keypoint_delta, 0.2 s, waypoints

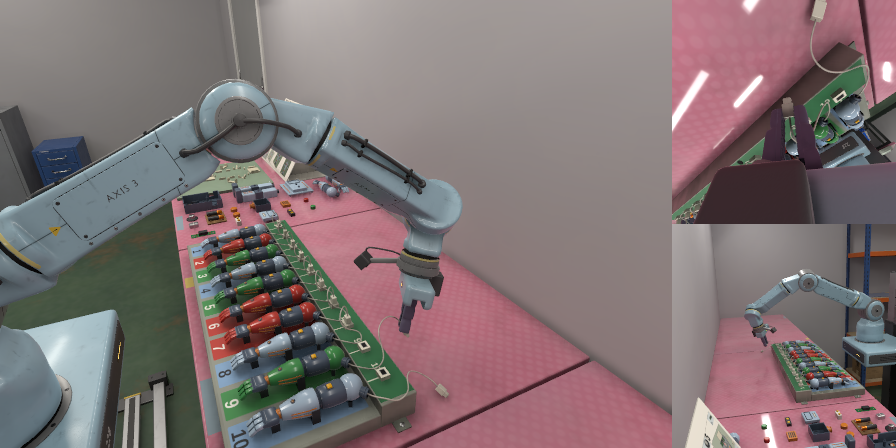R 103 439 521, -22 94 -27, -8 -29 -95, 11. Base. Camera 492, -1 44 90, 100 3 0

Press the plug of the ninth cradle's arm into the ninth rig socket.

R503501496472490494479497513 B500500500
